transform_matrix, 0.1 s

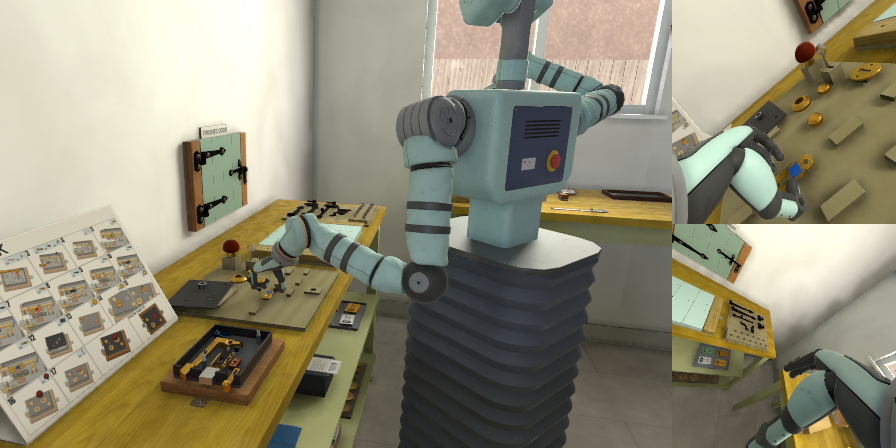R 366 -425 415, 0 0 -100, 100 0 0, 81, tips 13 -10 103, 18 89 104, 3 90 105. L 302 442 11, 10 -10 -99, -74 -67 -1, 17, tips 14 -19 91, 14 -60 91, 5 -36 62. Base. Camera -632 953 478, 77 -59 -27, -60 -80 2
right matrix: 0.000 1.000 -0.005 0.366 1.000 0.000 0.004 -0.425 0.004 -0.005 -1.000 0.415; gripper: 0.081; thumb: 0.013 -0.010 0.103; index: 0.018 0.089 0.104; middle: 0.003 0.090 0.105
left matrix: 0.664 -0.742 0.099 0.302 -0.735 -0.671 -0.099 0.442 0.140 -0.007 -0.990 0.011; gripper: 0.017; thumb: 0.014 -0.019 0.091; index: 0.014 -0.060 0.091; middle: 0.005 -0.036 0.062
base: 0.000 0.000 0.000

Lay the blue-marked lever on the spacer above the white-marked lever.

right matrix: 0.000 1.000 -0.004 0.366 1.000 0.000 0.003 -0.425 0.003 -0.004 -1.000 0.415
left matrix: 0.663 -0.743 0.096 0.302 -0.736 -0.670 -0.099 0.441 0.138 -0.005 -0.990 0.003; thumb: 0.013 -0.019 0.090
